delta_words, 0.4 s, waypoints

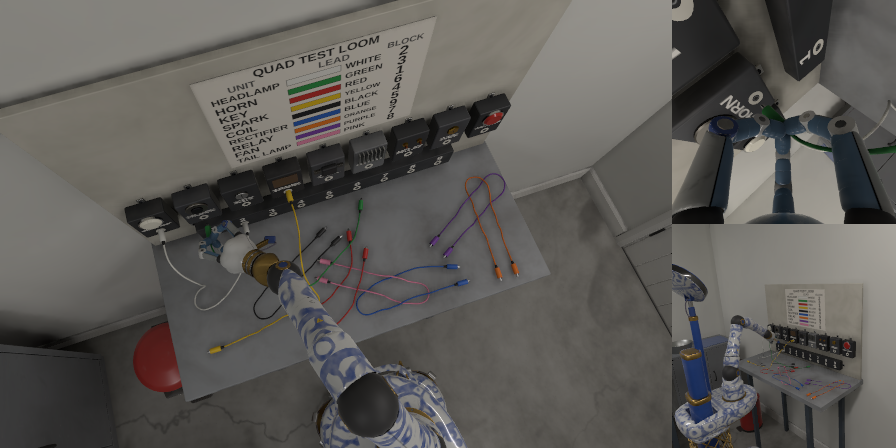R -303 1042 313, -77 43 47, -31 38 -87, 0, tips 0 -7 130, 8 3 134, -8 3 134. Base. Camera 1225, 0 95 32, 100 0 0

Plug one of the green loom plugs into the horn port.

R left 5 up 2 away 15 tipnear 2 cw 1 tipright 1 open 14t500514489i475487475m525488475 B500500500
